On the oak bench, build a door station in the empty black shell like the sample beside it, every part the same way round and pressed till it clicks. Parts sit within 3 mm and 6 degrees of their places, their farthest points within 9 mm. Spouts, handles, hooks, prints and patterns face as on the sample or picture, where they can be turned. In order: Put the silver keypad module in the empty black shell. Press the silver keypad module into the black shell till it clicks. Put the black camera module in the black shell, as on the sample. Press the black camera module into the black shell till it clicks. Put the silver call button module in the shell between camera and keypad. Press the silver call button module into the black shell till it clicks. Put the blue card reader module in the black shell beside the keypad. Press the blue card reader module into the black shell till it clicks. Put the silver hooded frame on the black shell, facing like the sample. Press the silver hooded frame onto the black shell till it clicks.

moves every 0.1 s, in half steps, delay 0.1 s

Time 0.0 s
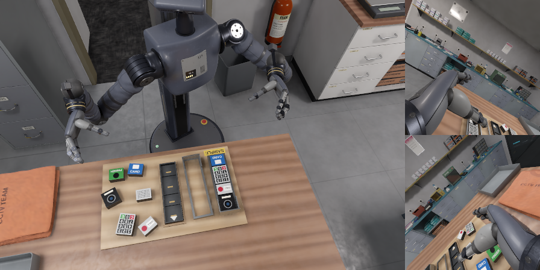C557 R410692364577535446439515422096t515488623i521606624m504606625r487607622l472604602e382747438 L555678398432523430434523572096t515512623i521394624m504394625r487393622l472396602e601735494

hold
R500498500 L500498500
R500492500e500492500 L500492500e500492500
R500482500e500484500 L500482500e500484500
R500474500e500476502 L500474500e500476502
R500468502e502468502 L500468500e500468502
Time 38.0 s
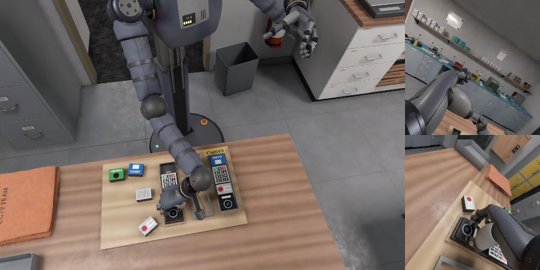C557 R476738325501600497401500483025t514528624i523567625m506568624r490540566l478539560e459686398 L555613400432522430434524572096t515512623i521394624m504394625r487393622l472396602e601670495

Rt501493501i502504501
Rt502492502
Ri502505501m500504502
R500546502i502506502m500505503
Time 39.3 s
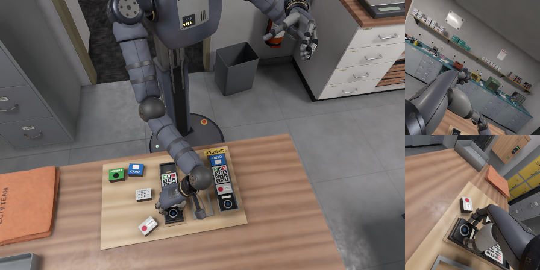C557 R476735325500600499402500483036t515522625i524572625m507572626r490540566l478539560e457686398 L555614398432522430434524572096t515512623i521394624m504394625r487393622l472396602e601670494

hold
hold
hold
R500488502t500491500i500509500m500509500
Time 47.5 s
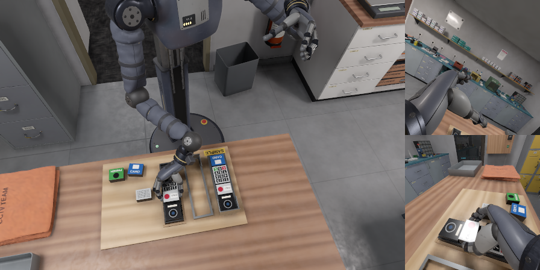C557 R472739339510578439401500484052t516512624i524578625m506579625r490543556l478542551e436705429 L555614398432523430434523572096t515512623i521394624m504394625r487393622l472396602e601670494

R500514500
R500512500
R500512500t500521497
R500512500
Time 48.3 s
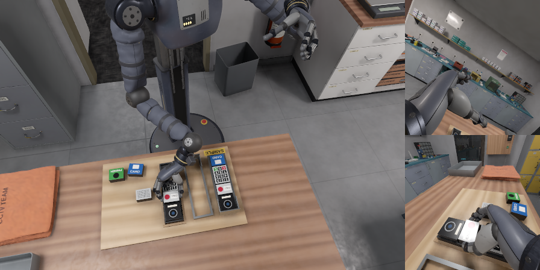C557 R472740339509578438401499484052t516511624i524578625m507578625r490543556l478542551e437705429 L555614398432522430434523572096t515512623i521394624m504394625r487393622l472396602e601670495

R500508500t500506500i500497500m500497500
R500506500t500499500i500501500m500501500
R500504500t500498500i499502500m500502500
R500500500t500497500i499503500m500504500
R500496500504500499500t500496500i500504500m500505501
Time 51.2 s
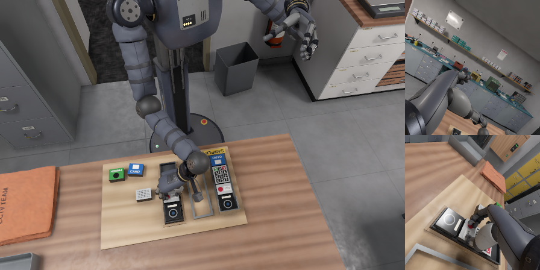C557 R474737338501600500402500483024t515528624i523566625m506567624r490540566l478539559e452695408 L555614398432523430434523572096t515512623i521394624m504394625r487393622l472396602e601670494

R498526502t500496501i500503500
R498534502t500495501m500503501
R498542502i501504501m500504502
R498546502t500494501i501505501
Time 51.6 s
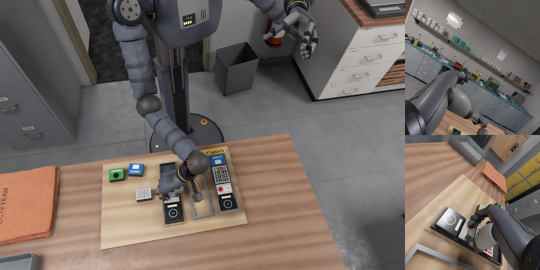C557 R474739338501600499402500483024t514528623i523567624m506567624r490540566l478539559e452695408 L555614399432522430434524572096t515512623i521394624m504394625r487393622l472396602e601670495

R498546500i501505502
R498548500t501493502m501504502
Rt501495502m500503502
Rt501501501i501502501m500500501r500500499l501500499
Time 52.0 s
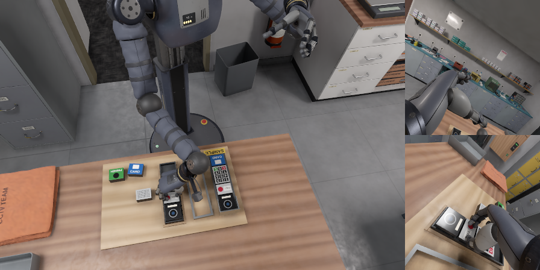C557 R474739338501600497401500483024t514528623i523566625m506567624r490540566l478539559e452695408 L555613400432522430434524572096t515512623i521394624m504394625r487393622l472396602e601670495

Rt501504500i500499500m500498500r500500497l501500497
Rt501503500m500499500
Rt501502500i501500500r500500497
R498542500t501501500i501501500r500500498l500500498
R498514500t501500501m500501501r500500499l500500499
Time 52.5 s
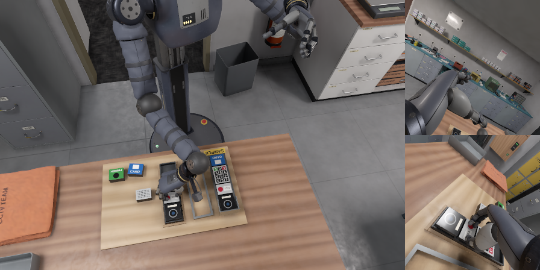C557 R474739338501600498401501483024t514528623i523566624m506567624r490540563l479539556e452695408 L555613400432522430434524572096t515512623i521394624m504394625r487393622l472396602e601670495

R498486500t501497501i501503501m500502501r500500502l500500502
R500480500t500495501i500504501m500504501r500501504l500500504
R500484502
Rt500497500r500500502
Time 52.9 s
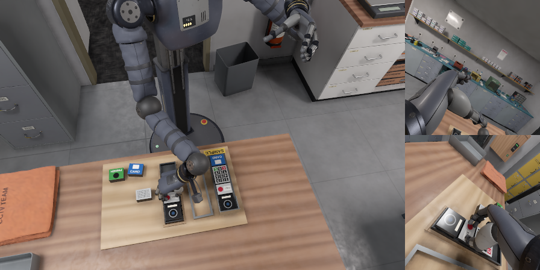C557 R474736338501600500402501483030t515525624i524570625m506570625r490540565l479539558e452695408 L555614397432523430434523572096t515512623i521394624m504394625r487393622l472396602e601670494

hold
hold
hold
hold
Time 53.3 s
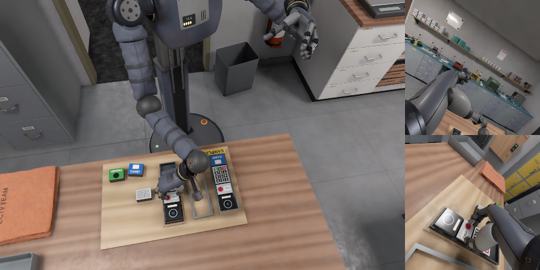C557 R474736338501600500402500482033t515523624i524571625m506571625r490540566l478539559e452695408 L555614398432523430434523572096t515512623i521394624m504394625r487393622l472396602e601670494

hold
R500488502t500491500i500509500m500509500
R497478505498500500500t500483500i500517500m500517500e507504509
R482474515492502499500e505520534
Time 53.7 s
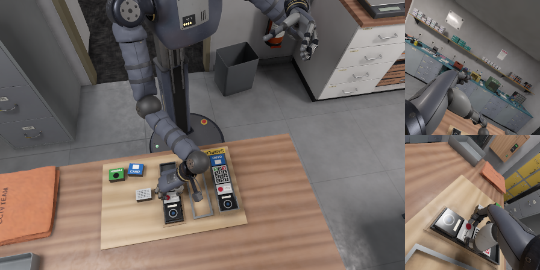C557 R474734338501600499402500482041t515519624i524575625m506575625r490540566l479539559e452695409 L555614398432523430434523572096t515512623i521394624m504394625r487393622l472396602e601670494

R466478531484506498500e490532558
R447486544475508497500e462540574
R437494555469510496500e441540585
R431500560467512496500
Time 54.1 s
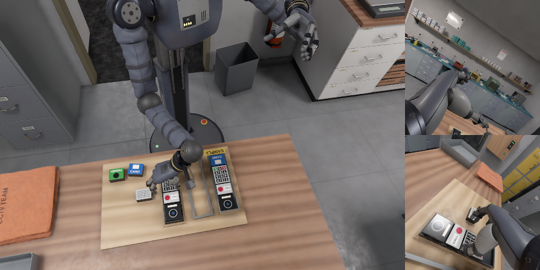C557 R465730345502599486401500487066t515506624i524587625m506588625r490540566l479539559e445703424 L556614398432523430434523572096t515512623i521394624m504394625r487393622l472396602e601670494

R431502558465512497500
R433504558467512498500
R435504557468510500500e432506594
R435504557466510501500e432498594
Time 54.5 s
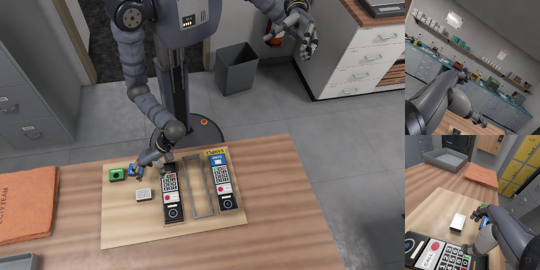C557 R451730357502592461400500495067t515506624i524587625m506588625r490540566l479539559e431707445 L555614398432523430434523572096t515512623i521394624m504394625r487393622l472396602e601670494

R437506555467510498500e438490593
R444514548472510500500e440484577
R457524538478508501500e436478549
R475528522486504502500e457484522
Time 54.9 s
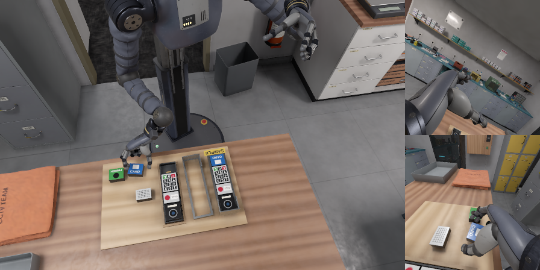C557 R438732367499581441400500502067t515506624i524587625m506588625r490540566l479539559e417704461 L555614398432523430434523572096t515512623i521394624m504394625r487393622l472396602e601670494

R491526507496502501500e483494508
R498516500
hold
R500500500500500500500
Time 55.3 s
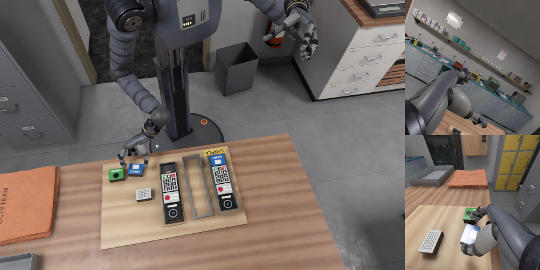C557 R436736369498579438400500503067t515506624i524587625m506588625r490540566l479539559e415703462 L555614398432523430434523572096t515512623i521394624m504394625r487393622l472396602e601670494

hold
hold
hold
hold
R500508500
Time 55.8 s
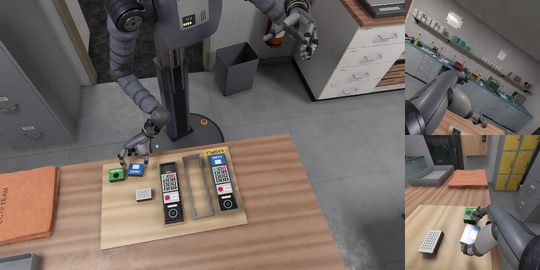C557 R436736369498579438400500503067t515506624i524587625m506588625r490540566l479539559e415703462 L555614398432523430434523572096t515512623i521394624m504394625r487393622l472396602e601670494

R500516502
R500524502
R500528500e490498489
R500526500e481498482
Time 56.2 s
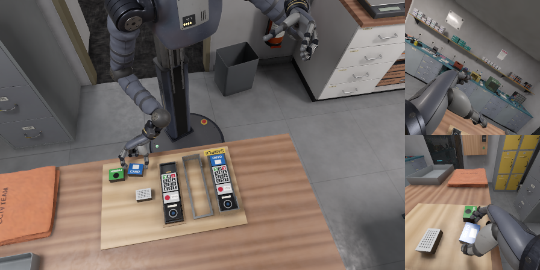C557 R436740369498579438400500503067t515506624i524587625m506588625r490540566l479539559e414703462 L555614398432523430434523572096t515512623i521394624m504394625r487393622l472396602e601670494

R500518498e484498484
R500510500e493498491
hold
hold
